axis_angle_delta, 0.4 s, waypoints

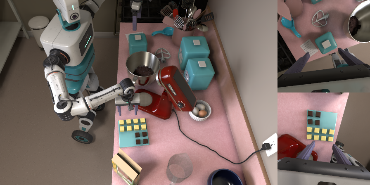R 478 -322 114, 0 0 -100, -96 -28 0, 78. L 390 288 268, 0 0 -100, 0 -100 0, 128. Base. Camera 634 -901 1186, -10 56 -82, 98 22 3

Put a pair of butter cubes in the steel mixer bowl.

right position: -0.1 -5.8 -6.1; rotation: -0.24 0.08 -0.97 0.5
left position: 0.0 0.0 0.0
